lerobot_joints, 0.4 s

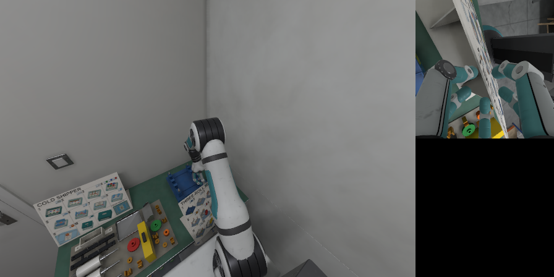R joints 14 42 97 -12 69 -123, 484 -152 278, -49 -7 -87, -40 90 15, 45, tips 0 -30 147, 29 -9 146, 18 25 146, -18 25 147, -29 -10 147. Torso joints 872. Base. Camera 16 138 1033, 67 -44 -60, -55 -83 0
{"j1.pos": 13.8, "j2.pos": 42.0, "j3.pos": 96.7, "j4.pos": -11.6, "j5.pos": 69.4, "j6.pos": -123.3, "grip.pos": 28, "thumb_x.pos": 0.0, "thumb_y.pos": -30.2, "thumb_z.pos": 146.5, "index_x.pos": 28.7, "index_y.pos": -9.2, "index_z.pos": 146.3, "middle_x.pos": 17.9, "middle_y.pos": 24.7, "middle_z.pos": 146.3, "ring_x.pos": -17.8, "ring_y.pos": 24.8, "ring_z.pos": 146.7, "little_x.pos": -28.7, "little_y.pos": -9.6, "little_z.pos": 146.6, "t1.pos": 872.2, "forward.pos": 0.0, "left.pos": 0.0, "turn_left.pos": 0.0}

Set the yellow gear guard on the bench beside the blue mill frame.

{"j1.pos": 13.7, "j2.pos": 41.8, "j3.pos": 95.9, "j4.pos": -11.4, "j5.pos": 70.5, "j6.pos": -123.5, "grip.pos": 28, "thumb_x.pos": 0.0, "thumb_y.pos": -29.7, "thumb_z.pos": 146.2, "index_x.pos": 28.8, "index_y.pos": -9.3, "index_z.pos": 146.3, "middle_x.pos": 18.0, "middle_y.pos": 25.3, "middle_z.pos": 146.3, "ring_x.pos": -17.8, "ring_y.pos": 24.7, "ring_z.pos": 146.7, "little_x.pos": -28.8, "little_y.pos": -9.6, "little_z.pos": 146.5, "t1.pos": 872.2, "forward.pos": 0.0, "left.pos": 0.1, "turn_left.pos": 0.0}
